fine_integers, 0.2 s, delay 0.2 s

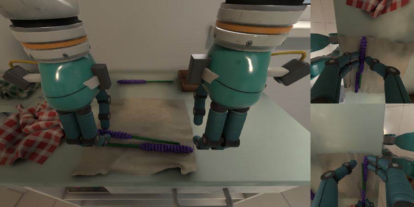R 321 -87 870, 1 0 -100, -100 1 -1, 25, tips 0 -22 145, 12 20 146, -12 20 146. L 329 105 856, -1 1 -100, 100 -1 -1, 11, tips 0 14 145, 12 -15 146, -12 -14 146. Base. Head 0 42. Camera 192 0 1049, 74 0 -67, 0 -100 0
32139,-8662,87044,-22027,22271,-136,2468,0,-2167,14503,1151,2024,14637,-1152,1999,14625,32909,10513,85570,-22277,-21991,41,1150,0,1442,14473,1152,-1460,14592,-1151,-1377,14570,0,0,0,-15,7331

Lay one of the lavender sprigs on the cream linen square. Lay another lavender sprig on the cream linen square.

32143,-8646,87036,-22027,22272,-138,2478,0,-2179,14500,1152,1984,14629,-1152,2012,14620,30820,10036,84163,-22364,-21895,37,0,0,1274,14365,1151,-1235,14510,-1152,-1299,14551,-2,4,0,-21,7330
